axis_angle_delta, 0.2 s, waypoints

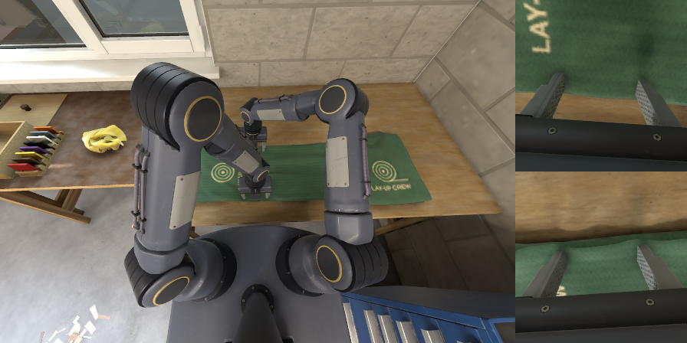R 538 -6 779, 0 0 -100, 0 -100 0, 79. L 314 -7 778, 0 0 -100, 0 -100 0, 80. Base. Head -2 61. Camera 39 -3 1468, 48 -2 -88, -4 -100 0

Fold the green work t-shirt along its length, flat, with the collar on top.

right position: 0.0 0.0 -0.4; rotation: -0.40 0.47 -0.78 0.2; gripper: 7.6
left position: 0.0 0.0 -0.4; rotation: -0.12 0.02 -0.99 0.2; gripper: 7.7
head: -0.1 0.0
